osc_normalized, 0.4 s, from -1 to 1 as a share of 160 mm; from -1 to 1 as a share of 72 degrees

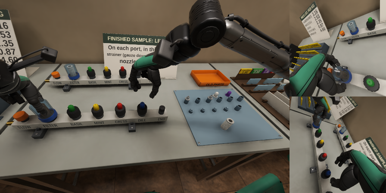R 401 -125 177, -1 0 -100, 82 57 -1, 42, tips 15 18 124, 24 75 125, 7 76 125, -10 40 66, -21 39 59. L 481 200 122, -1 -2 -100, -89 -46 2, 54, tips 16 -13 124, 24 -82 125, 6 -82 125, -10 -41 61, -22 -40 55. Base. Head -19 36. Camera 149 -28 409, 67 -26 -69, -32 -95 5

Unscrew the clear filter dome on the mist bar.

[0.000, 0.000, 0.000, 0.000, 0.000, 0.000, 0.12, 0.000, 0.000, 0.000, 0.000, 0.000, 0.000, 0.000, 0.000, 0.000, 0.000, 0.000, 0.000, 0.000, 0.000, 0.000, -0.001, -0.004, 0.009, -0.009, -0.014, -0.600, -0.07, 0.000, 0.000, 0.000, 0.000, 0.000, 0.000, -0.002, 0.007, 0.001, 0.000, -0.003, 0.017, 0.000, -0.001, 0.023, 0.000, 0.000, 0.000, 0.000, 0.000]
